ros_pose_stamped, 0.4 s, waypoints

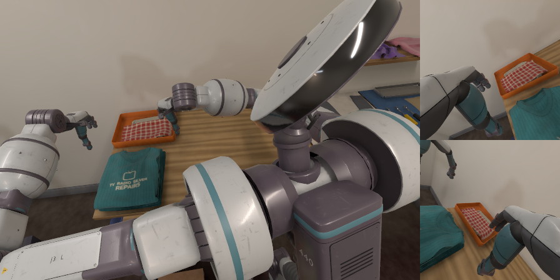R 662 200 1034, 15 4 -99, 95 27 15, 100, tips 21 -2 154, 30 118 155, 6 118 155. L 728 544 1036, 14 -3 -99, -97 17 -15, 100, tips 21 2 153, 30 -118 155, 6 -118 154. Base. Camera -118 256 1660, 68 -21 -71, -35 -93 -6
right_pose: {position: {x: 0.6619, y: 0.1998, z: 1.0339}, orientation: {x: 0.602, y: 0.795, z: 0.060, w: 0.047}}
right_gripper: {position: 0.0998}
right_thumb: {thumb_x: 0.0209, thumb_y: -0.0021, thumb_z: 0.1536}
right_index: {index_x: 0.0302, index_y: 0.1181, index_z: 0.1552}
right_middle: {middle_x: 0.0056, middle_y: 0.1181, middle_z: 0.1548}
left_pose: {position: {x: 0.7285, y: 0.5435, z: 1.0359}, orientation: {x: -0.642, y: 0.764, z: -0.057, w: 0.046}}
left_gripper: {position: 0.1000}
left_thumb: {thumb_x: 0.0213, thumb_y: 0.0024, thumb_z: 0.1532}
left_index: {index_x: 0.0300, index_y: -0.1179, index_z: 0.1546}
left_middle: {middle_x: 0.0059, middle_y: -0.1181, middle_z: 0.1544}
base: {forward: 0.0000, left: 0.0000, turn_left: 0.000}

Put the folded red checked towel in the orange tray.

finished: true
